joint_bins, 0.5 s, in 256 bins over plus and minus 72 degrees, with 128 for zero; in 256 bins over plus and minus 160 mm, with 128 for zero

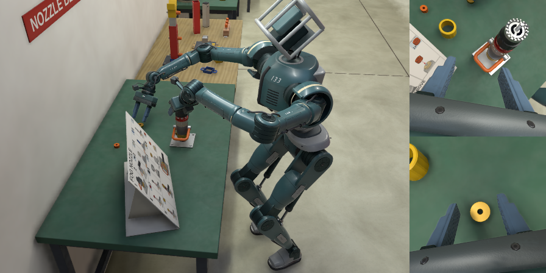R joints 80 50 -93 65 -69 43 -36, 650 -310 53, 48 41 -77, 65 -76 0, 54. L joints 103 32 -89 90 -66 59 -20, 519 4 261, 16 -63 -76, -97 -25 0, 62. Torso joints 341. Base. Camera 804 1318 1114, -23 -77 -59, -96 30 -1

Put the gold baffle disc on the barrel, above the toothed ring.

123 125 129 124 129 124 124 125 128 128 128 128 128 128 128 143 128 128 128 128
